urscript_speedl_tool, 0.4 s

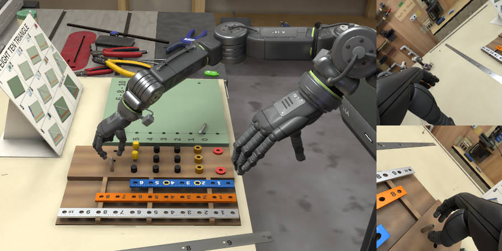R -174 751 1023, 1 100 0, -98 1 -21, 24, tips 12 21 105, 20 58 105, 5 58 105, -8 34 56, -18 32 50. L 137 436 591, 0 100 0, 98 0 18, 81, tips 13 10 103, 18 -89 104, 3 -90 105, -11 -90 102, -24 -88 86. Base. Camera 829, 2 54 84, 100 -3 0

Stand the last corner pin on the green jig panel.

speedl(in_tool([-0.001, -0.001, 0.000, 0.00, 0.00, 0.00]), a=5) # right
rq_move(179) # right
set_thumb([0.000, 0.000, 0.000]) # right
set_index([0.000, 0.000, 0.000]) # right
set_middle([0.000, 0.000, 0.000]) # right
set_ring([0.000, 0.000, 0.000]) # right
set_little([0.000, 0.000, 0.000]) # right
speedl(in_tool([0.001, 0.001, -0.001, 0.00, 0.00, 0.00]), a=5) # left
rq_move(0) # left
set_thumb([0.000, 0.000, 0.000]) # left
set_index([0.000, 0.000, 0.000]) # left
set_middle([0.000, 0.000, 0.000]) # left
set_ring([0.000, 0.000, 0.000]) # left
set_little([0.000, 0.000, 0.000]) # left
set_base([0.000, 0.000, 0.000])
